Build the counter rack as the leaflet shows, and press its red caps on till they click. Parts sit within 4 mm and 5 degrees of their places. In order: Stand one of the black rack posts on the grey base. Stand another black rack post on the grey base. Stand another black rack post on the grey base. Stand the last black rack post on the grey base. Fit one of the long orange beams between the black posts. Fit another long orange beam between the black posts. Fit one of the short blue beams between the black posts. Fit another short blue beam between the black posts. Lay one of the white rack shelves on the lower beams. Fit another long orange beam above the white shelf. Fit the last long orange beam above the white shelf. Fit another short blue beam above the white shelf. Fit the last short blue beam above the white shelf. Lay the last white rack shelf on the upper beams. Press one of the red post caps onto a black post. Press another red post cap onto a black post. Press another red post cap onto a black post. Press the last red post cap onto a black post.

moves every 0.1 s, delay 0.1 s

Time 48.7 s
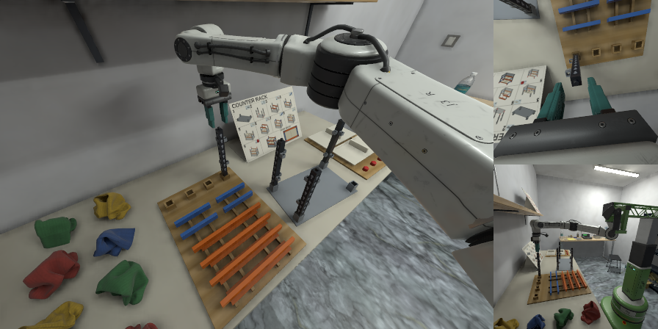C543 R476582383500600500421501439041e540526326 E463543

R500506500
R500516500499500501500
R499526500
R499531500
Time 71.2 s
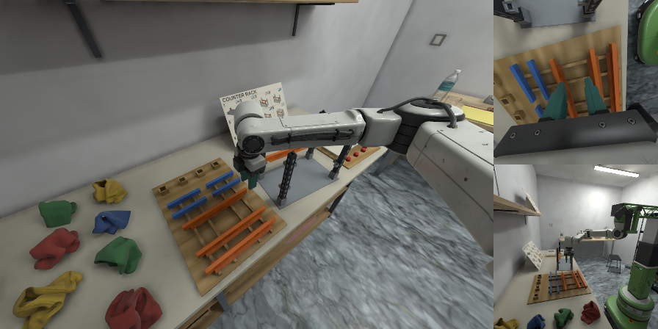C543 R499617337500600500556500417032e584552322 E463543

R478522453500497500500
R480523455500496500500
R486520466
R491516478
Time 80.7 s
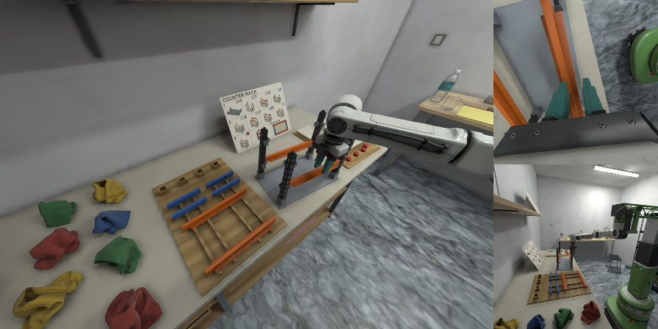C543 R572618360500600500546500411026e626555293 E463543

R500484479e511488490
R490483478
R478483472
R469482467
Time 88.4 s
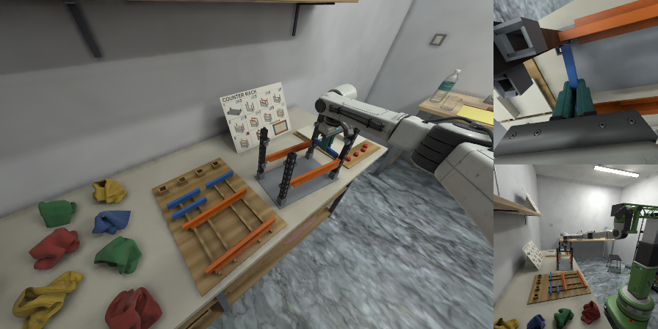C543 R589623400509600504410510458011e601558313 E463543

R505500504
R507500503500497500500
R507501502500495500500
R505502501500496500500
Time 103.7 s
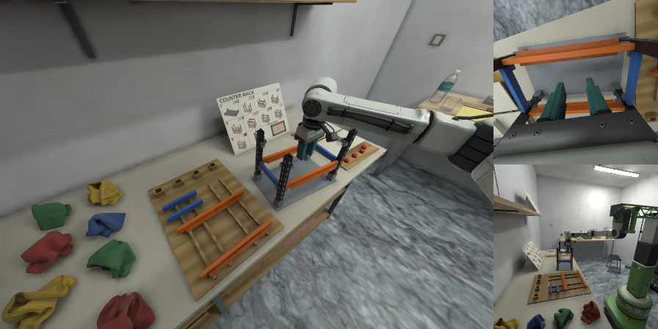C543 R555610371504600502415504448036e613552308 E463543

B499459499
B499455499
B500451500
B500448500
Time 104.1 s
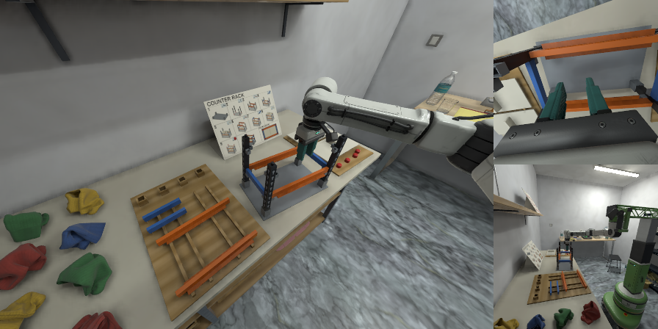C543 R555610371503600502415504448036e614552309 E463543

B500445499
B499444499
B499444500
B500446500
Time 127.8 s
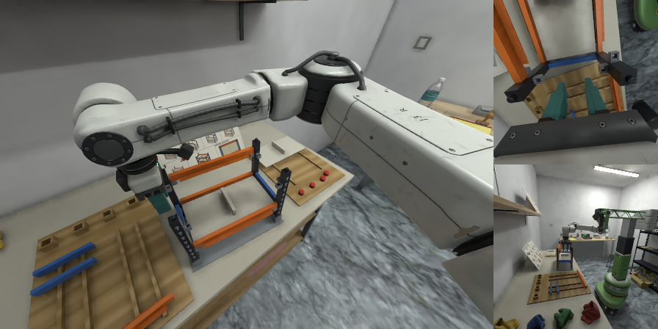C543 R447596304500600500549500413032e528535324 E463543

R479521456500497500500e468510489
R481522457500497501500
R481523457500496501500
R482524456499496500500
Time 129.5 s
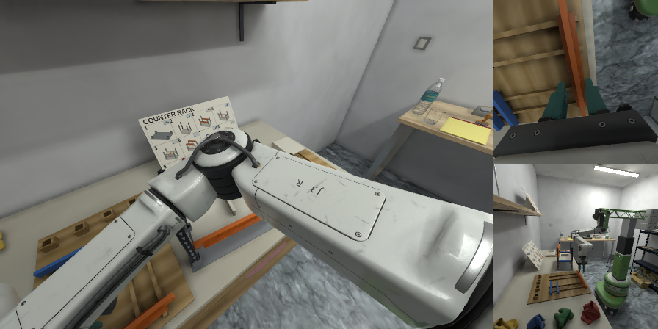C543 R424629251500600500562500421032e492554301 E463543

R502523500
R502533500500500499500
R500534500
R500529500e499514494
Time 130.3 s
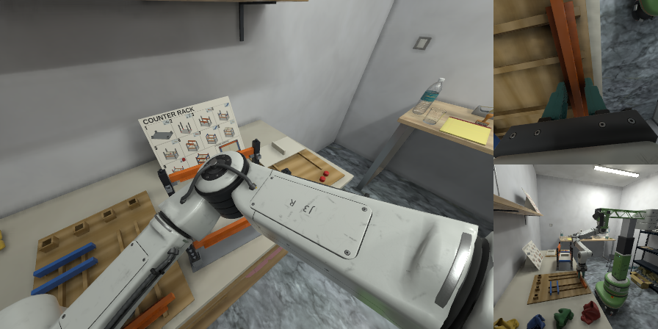C543 R424646251501600500562500421032e492564298 E463543

R501499500500501500468
hold
R500499500
hold
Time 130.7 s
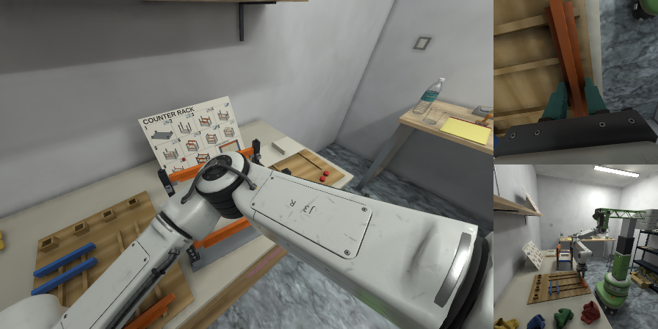C543 R425646251500600500561500421026e492564298 E463543

hold
hold
R500498500
R500488500
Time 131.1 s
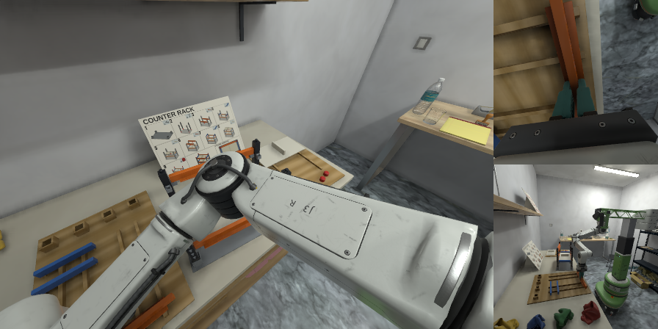C543 R424646251501600500561500421011e492564298 E463543

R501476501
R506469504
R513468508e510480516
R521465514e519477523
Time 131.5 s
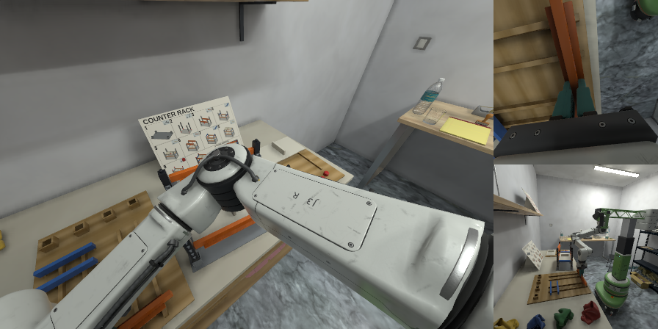C543 R426636252500600500561500421011e495558303 E463543

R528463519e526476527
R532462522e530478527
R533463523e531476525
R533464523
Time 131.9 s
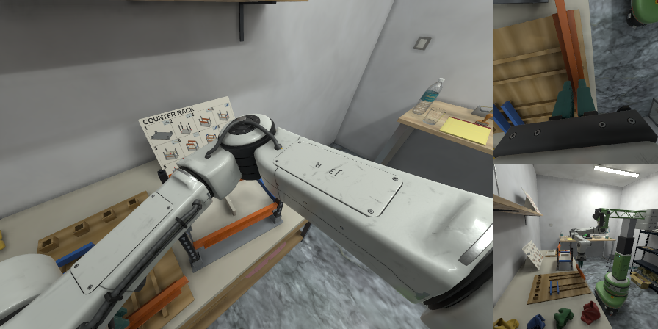C543 R438621260500600500561500421005e507548314 E463543

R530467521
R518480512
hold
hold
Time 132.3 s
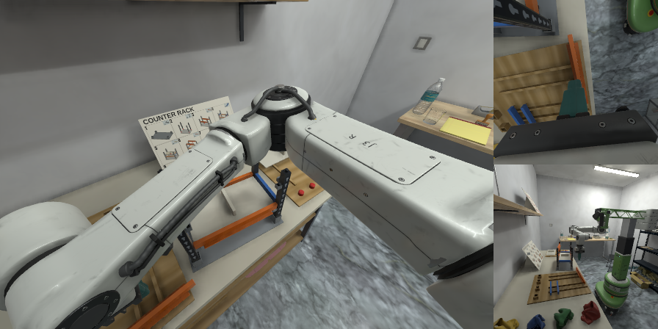C543 R448610267500600500561500421000e516542319 E463543

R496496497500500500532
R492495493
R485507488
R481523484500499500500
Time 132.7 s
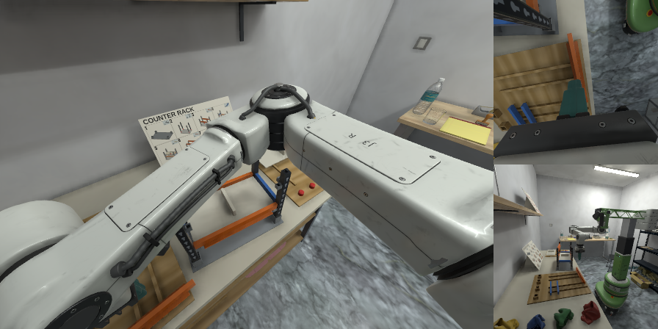C543 R445609265500600500561500421000e512543317 E463543

R480535483
R483538485e481523485
R489533490501499501500e486517488
R494523495
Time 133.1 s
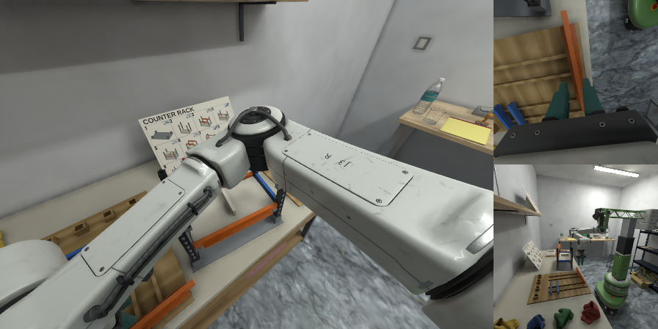C543 R437625258500600500562500422032e504552311 E463543

R498512498
hold
hold
hold
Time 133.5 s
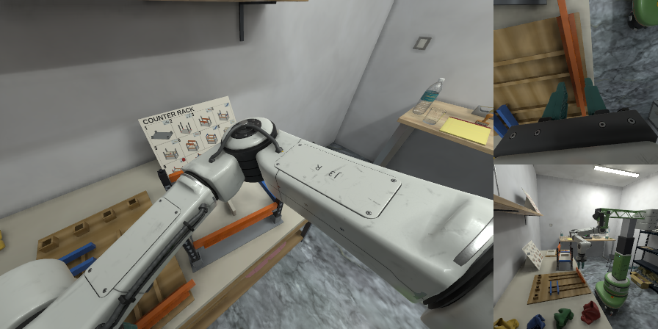C543 R436628258500600501562501422032e503553310 E463543

R501512500
R501524501499500499500
R501534500
R500535500e499518494
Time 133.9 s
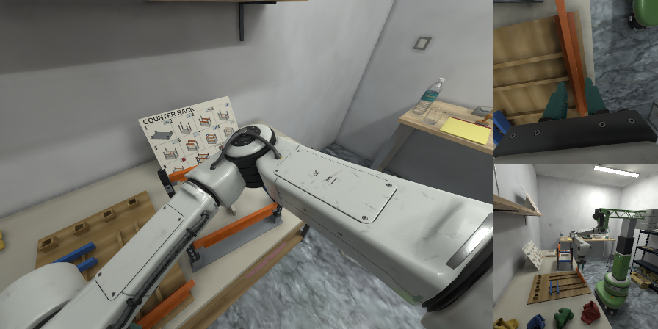C543 R437637258501600500562499422032e503559309 E463543

R500529500
R500519500
R501510500
hold
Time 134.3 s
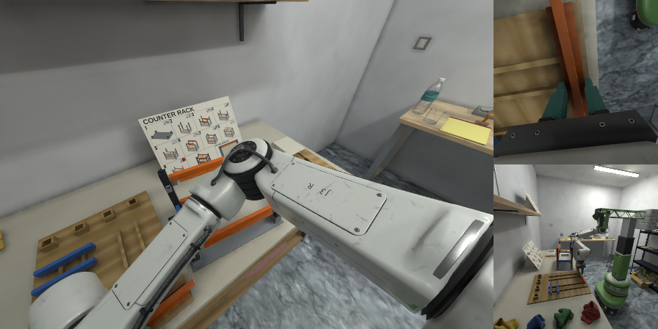C543 R437646258501600500563499422032e503564307 E463543

hold
R500499500500500501468
hold
R500499500500500500500
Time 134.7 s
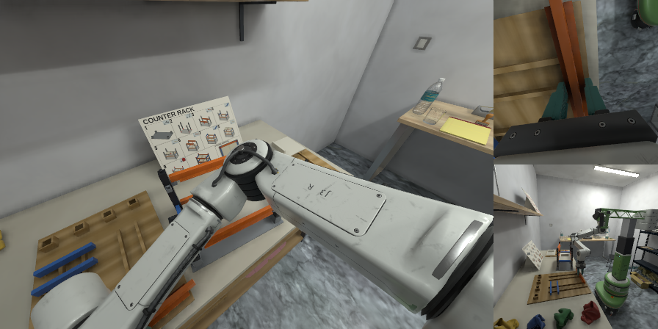C543 R437646258500600500563500422032e504564307 E463543

hold
hold
hold
hold
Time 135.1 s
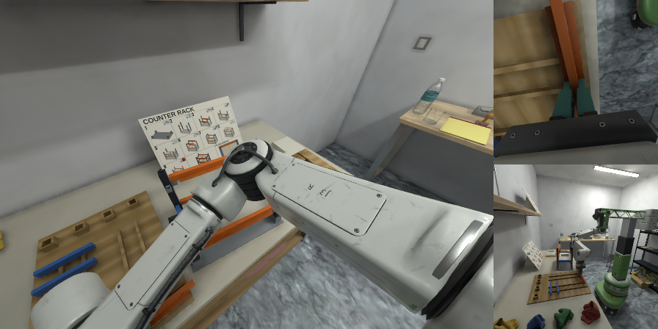C543 R437646258500600500563500422011e503564307 E463543

hold
R500498500
R500487500
R501474500
R505463503e505479510
R510456507e508472513
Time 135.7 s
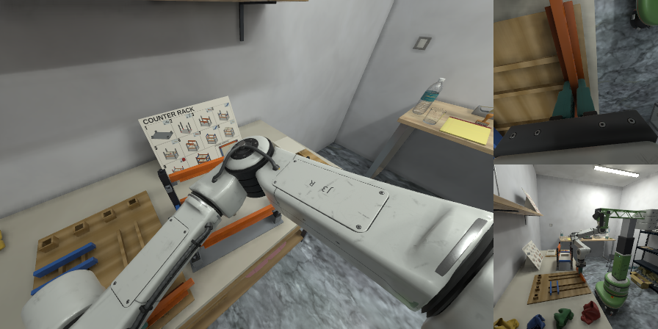C543 R437639258500600500563500422011e504559310 E463543

R517453512e516471517
R522454516500501500500e523473519
R525455519e527473519
R526456520e531471519
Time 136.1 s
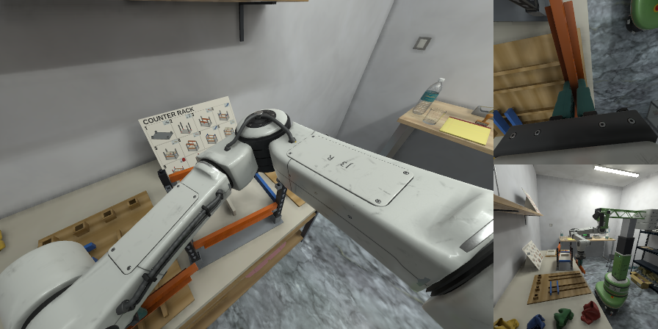C543 R445620263499600500562500421011e514547317 E463543

R528457521e531471516
R529458522500501499500e534473516
R530460524
R530462525499501500500
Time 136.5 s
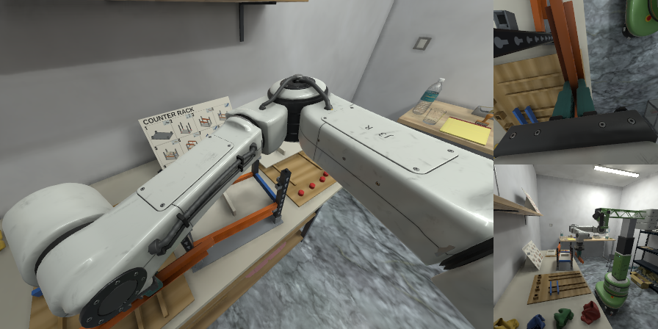C543 R456602272499600500561500421011e528536324 E463543

R531464528499502500500e546475510
R532467530
R533470532500502500500
R534474534500503500500
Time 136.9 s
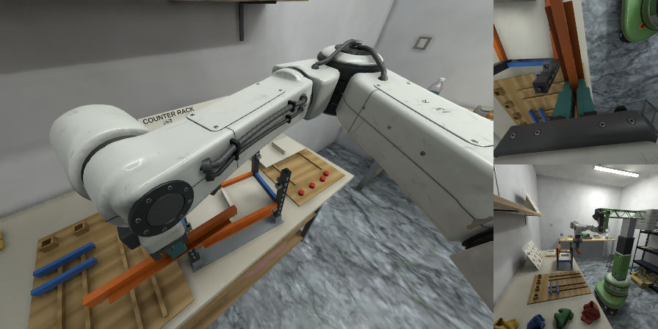C543 R470587284499600499560500420011e548527327 E463543

R534477537500503500500
R534480538500503500500e551492497
R533484538500504500500e547492494
R531489536499505501500e544496492
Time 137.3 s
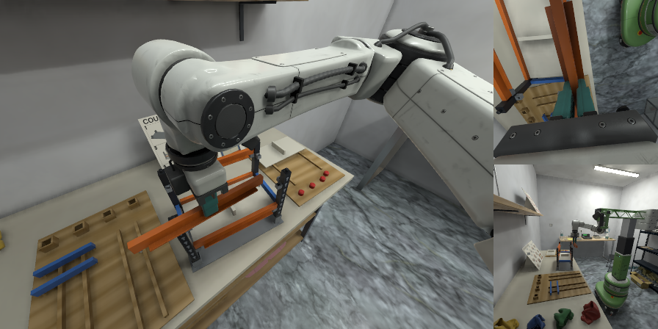C543 R485578300498600499556500417011e570524326 E463543

R524499529499506501500e535506494
R516508522500507501500e524510496
R508516512500505500500e512513499
R503518505e505510500
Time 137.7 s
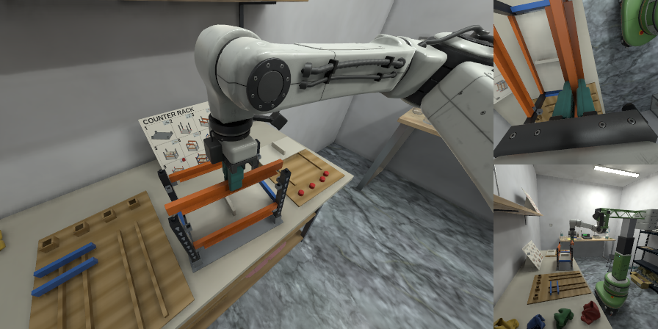C543 R494579311497600498548500412011e581527324 E463543

R500512501e502508501
Re501502500
hold
hold
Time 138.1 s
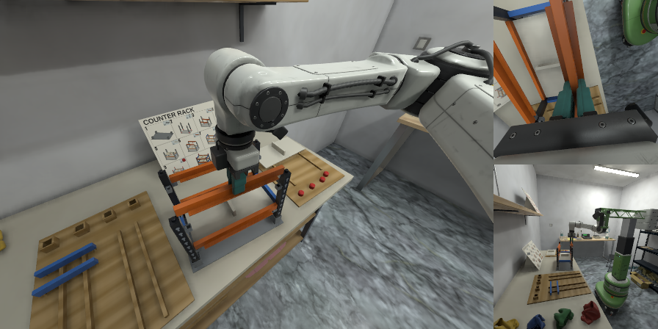C543 R494584312497600498548500412011e581529324 E463543

hold
hold
R501500500500501501500
R502502500
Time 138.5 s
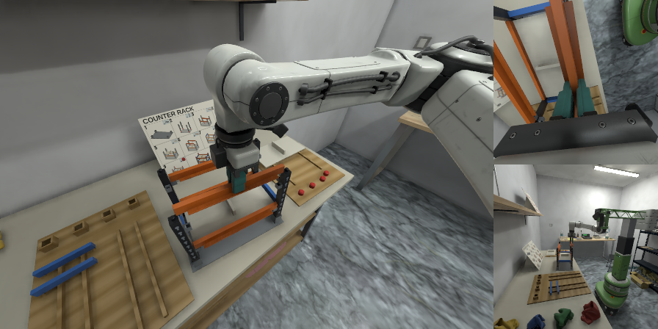C543 R494583312497600498547500412011e582528324 E463543

R502504500
R500505500
R501504501
R503504501
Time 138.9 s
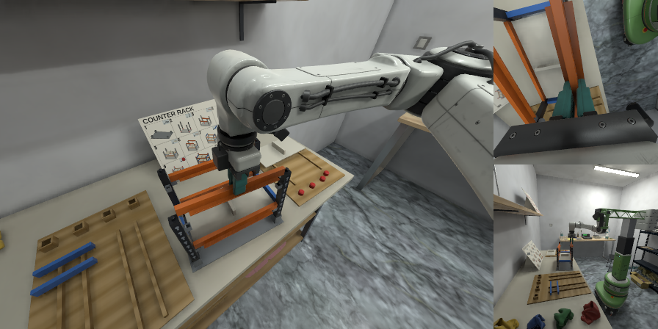C543 R495585312496600498547500412011e582530323 E463543

R503506501
R501510500
R499513500501500498500
R498514499502500497500
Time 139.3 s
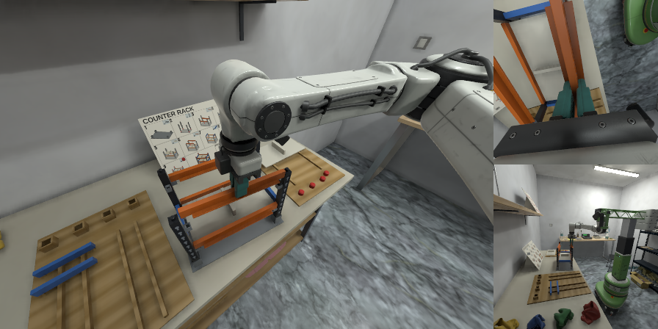C543 R495589312497600498547500412011e582533324 E463543

R499511499
R500508499501500499500
R500507500
R500507500
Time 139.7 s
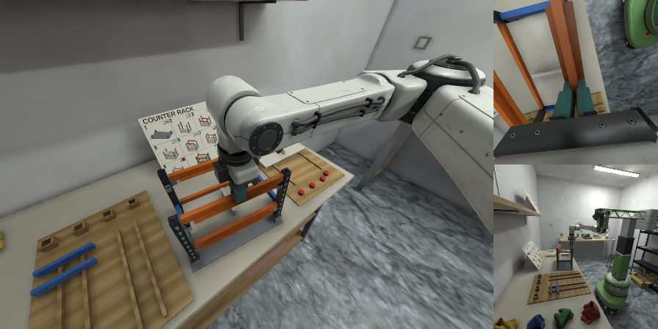C543 R495594312499600500547501412011e580534324 E463543

R500506500
R500505500
R500504500
R501503500
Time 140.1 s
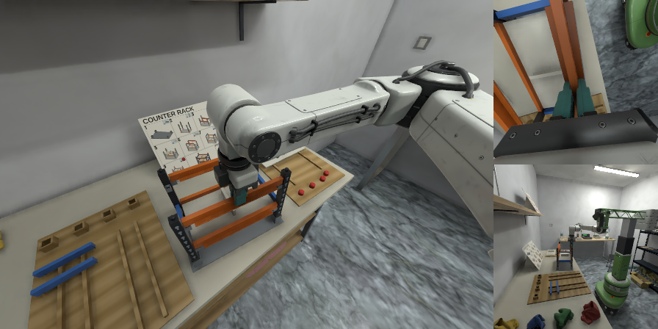C543 R495596312499600500547500412011e580536324 E463543

hold
R500500499
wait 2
R500501500499500500515
hold
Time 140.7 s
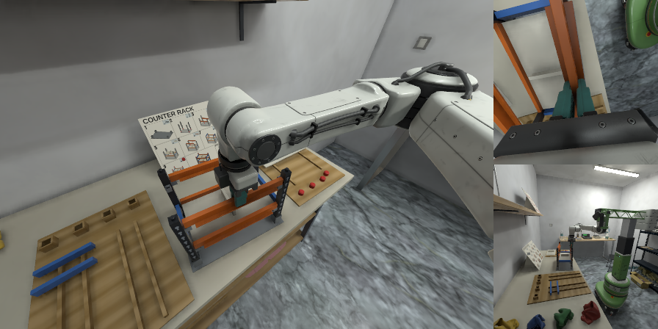C543 R495597312500600500547500412011e580536324 E463543

hold
hold
hold
hold
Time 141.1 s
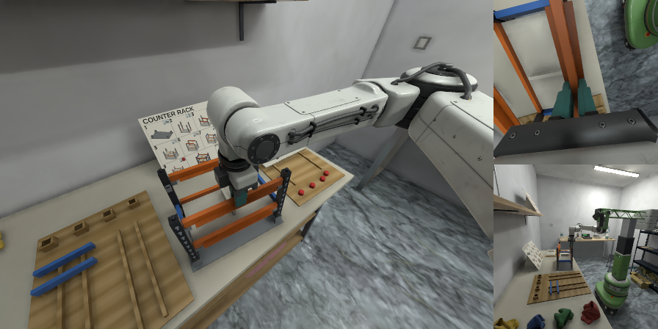C543 R495597312500600500547500412022e580537324 E463543

R500497500
R500487500
R499477500500500500506
R494475500e494481501
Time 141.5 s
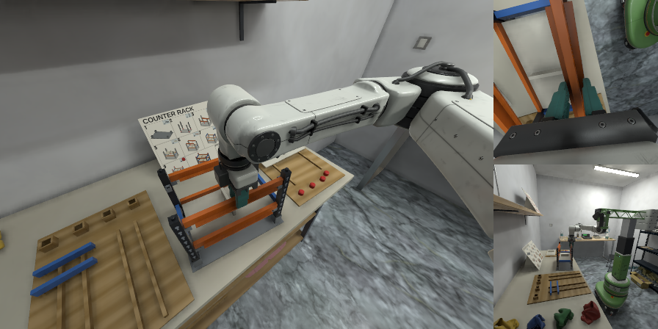C543 R495594312499600499547500412030e580534324 E463543

R487480500
R472488501
R458495501500499500500
R449501501500498500500
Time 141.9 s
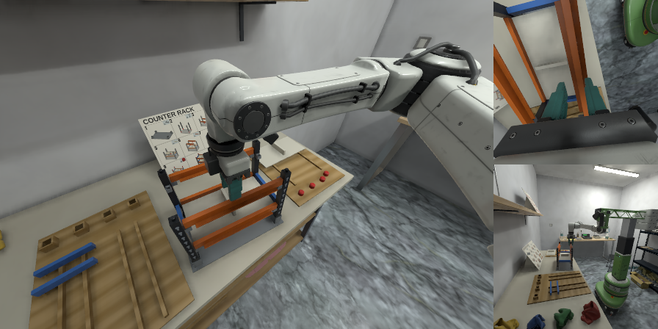C543 R486587313500600499547500412032e569530326 E463543

R448506499501497500500
R449511497501495500500e449505501
R450516494500494500500e451507498
R453521491500495500500e451512495
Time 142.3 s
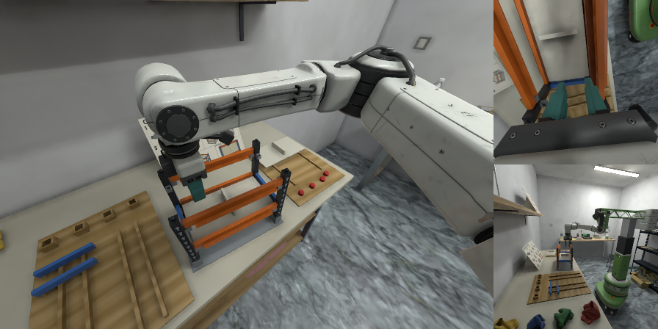C543 R464591312500600500552500415032e546533327 E463543

R455525487500496500500e455516493
R458528483501496501500
R461531481501497501500
R463533479500498501500e462518487
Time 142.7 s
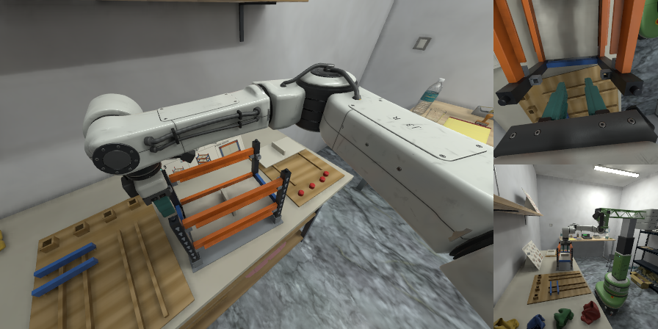C543 R446602306500600500557500418032e527540323 E463543

R464533479500498501500
R466533478
R467534477500499500500
R467534476500499500500
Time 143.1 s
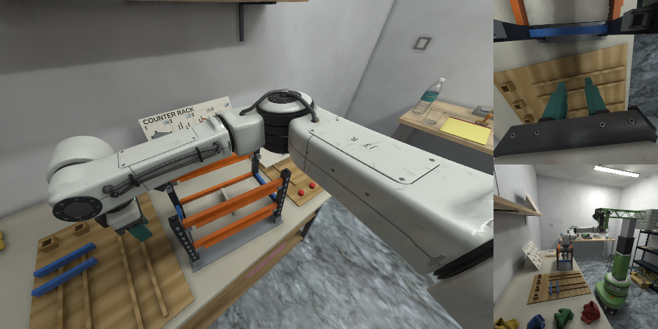C543 R430616297500600500559499419032e512548316 E463543

R467534477e464518475
R468534478501499501500e467516474
R469532479501498501500e469517472
R476527482e476515476
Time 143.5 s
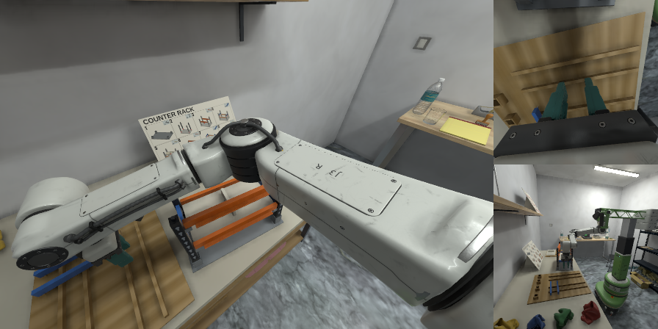C543 R416630288501600500560500420032e497556305 E463543

R483519488
R492509495
hold
hold
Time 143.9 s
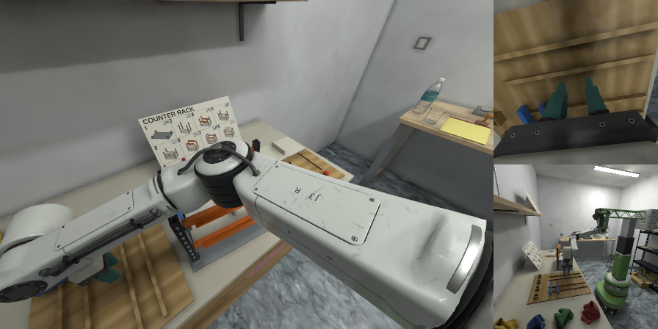C543 R410637284500600500561500421032e492558300 E463543

R500500500
hold
B504506500
B512516500
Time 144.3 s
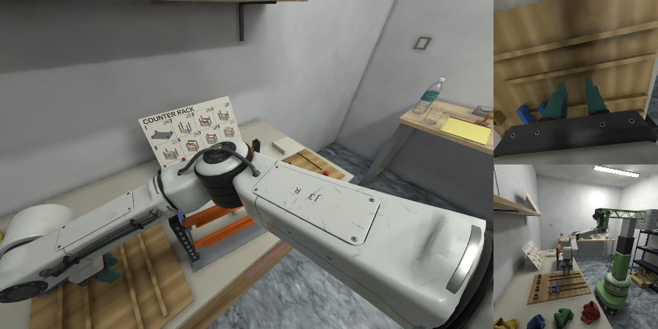C543 R410637284500600500561500421032e492559300 E463543

B520526500
B526534500
B529539500
B530540500
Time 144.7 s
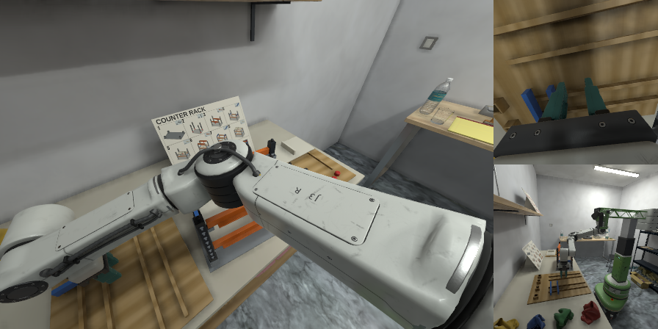C543 R410637284500600500561500421032e493559300 E463543

B528537500
B523532500
B517524500
B510513500
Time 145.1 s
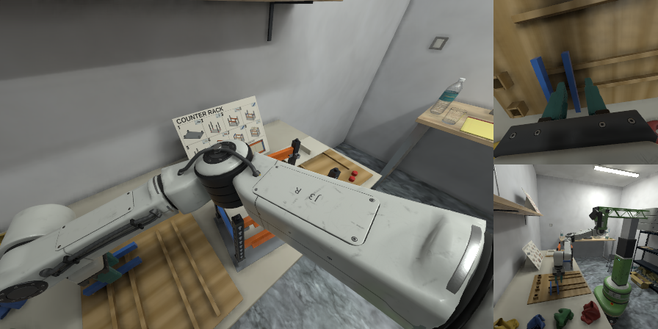C543 R410637284500600500561500421032e493559300 E463543

hold
hold
hold
hold
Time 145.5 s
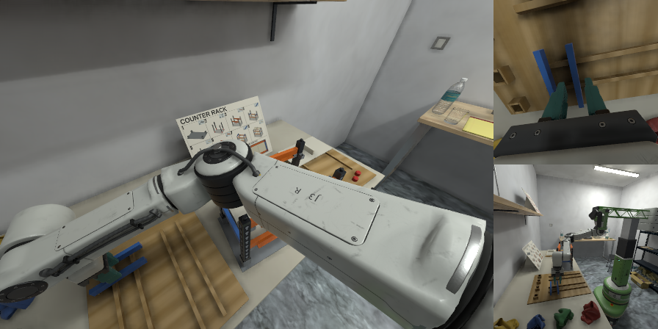C543 R410637284500600500561500421032e493559300 E463543

hold
R500511499
R500522499
R501525499
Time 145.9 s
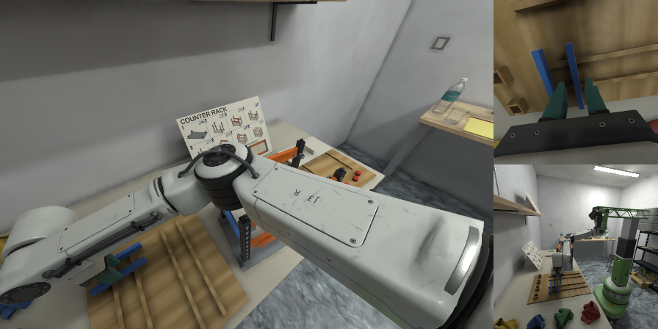C543 R410641283500600500561500421032e492561299 E463543

R500518500500500500468
R500510500
hold
hold
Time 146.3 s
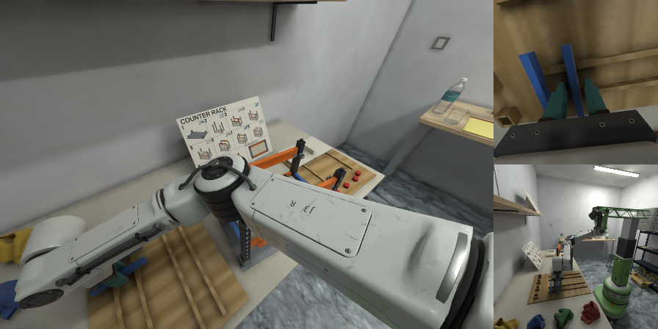C543 R410647283500600500561500421032e492564297 E463543

hold
hold
hold
hold
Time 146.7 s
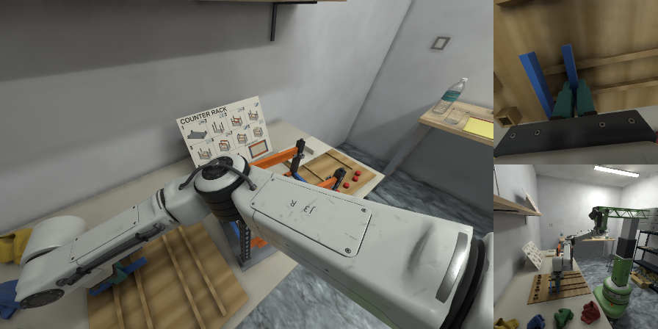C543 R410647283500600500561500421011e492564297 E463543

R501498500
R500487500
R501476501e502485508
R508472503
R517474506
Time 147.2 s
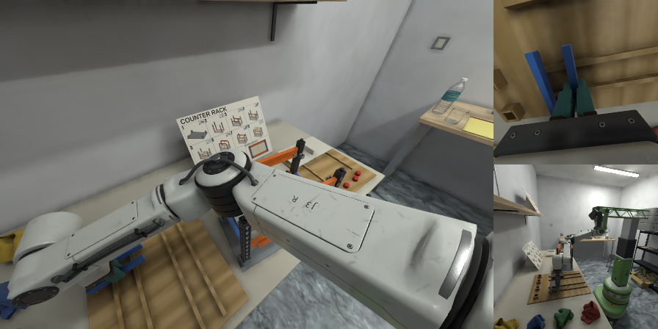C543 R411640284500600500561500421011e494560301 E463543

R529474510
R539472513e536484532
R544470516e540482532
R545471516e543483529
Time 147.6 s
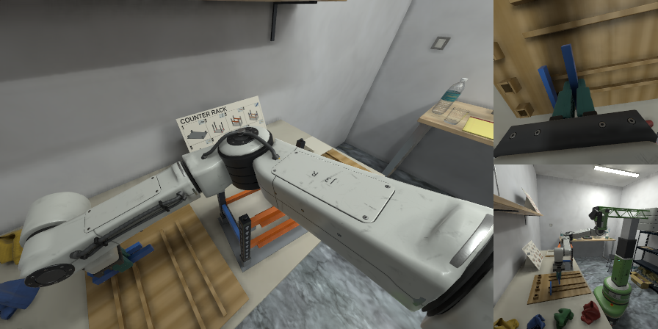C543 R424629288500600500561501421011e508553313 E463543

R546472516e542483525
R546472516e543483522
R546472516e544484519
R546473516e545484516
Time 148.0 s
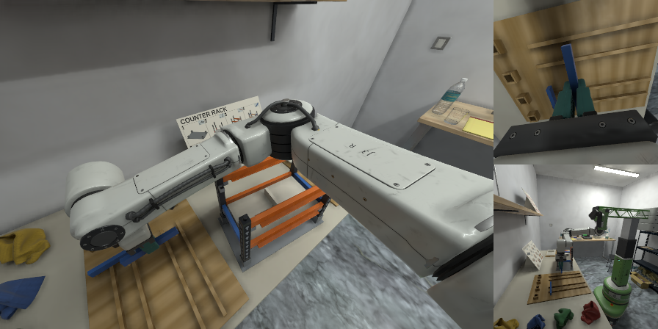C543 R443617295500600500561500421011e527547323 E463543

R546473517500499499500e548481514
R546473517500498500500e549480511
R546473517499497500500
R546473517499495499500
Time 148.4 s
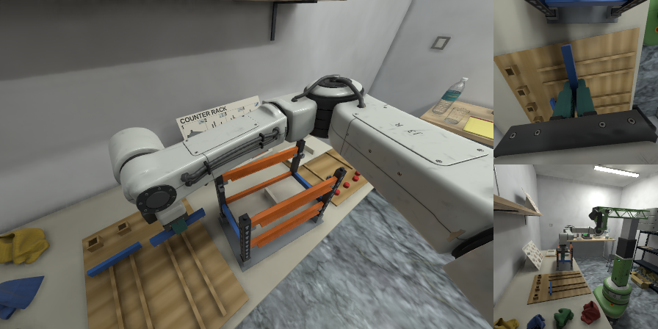C543 R463604302499600500562501422011e548538327 E463543

R546473518500494499500
R546474519500493500500e551482498
R546475519499491500500e552482494
R545476520499489500500
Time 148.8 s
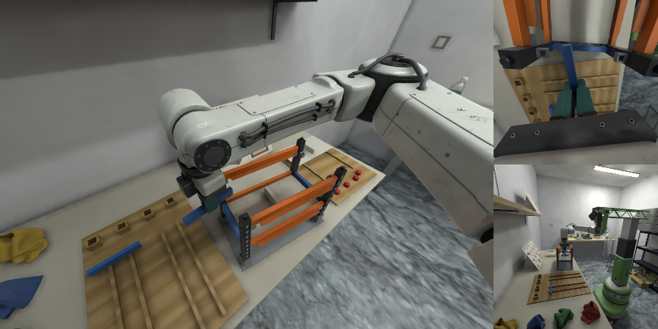C543 R482595309499600500570500428011e570532326 E463543

R546478520499485500500
R546477522500482500500
R546481523499479500500e547492483
R546483523499477500500
